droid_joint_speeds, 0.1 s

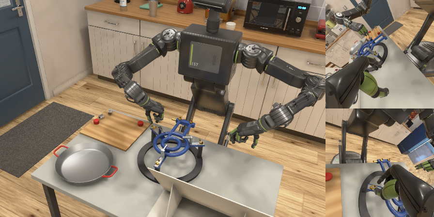R joints 57 33 -54 91 99 -101 -80, 410 -123 146, 1 0 -100, -70 72 -1, 5, tips 15 33 125, 16 60 125, 6 44 74, -10 40 66, -22 39 60. L joints 64 72 -69 100 117 -74 -68, 396 299 165, -4 -1 -100, -1 100 -1, 66, tips 15 -6 124, 23 -87 125, 6 -87 125, -10 -40 66, -22 -39 60. Torso joints 416. Base. Camera 1416 357 967, -76 -33 -56, -42 91 3

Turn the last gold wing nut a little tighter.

[-0.01, 0.00, 0.00, 0.01, -0.01, 0.01, 0.00, 0.95, 0.000, 0.000, 0.000, 0.000, 0.000, 0.000, 0.000, 0.000, 0.000, 0.000, 0.000, 0.000, 0.000, 0.000, 0.000, 0.00, 0.00, 0.00, 0.00, 0.00, 0.00, 0.00, 0.31, 0.000, 0.000, 0.000, 0.000, 0.000, 0.000, 0.000, 0.000, 0.000, 0.000, 0.000, 0.000, 0.000, 0.000, 0.000, 0.000, 0.000, 0.000, 0.00]
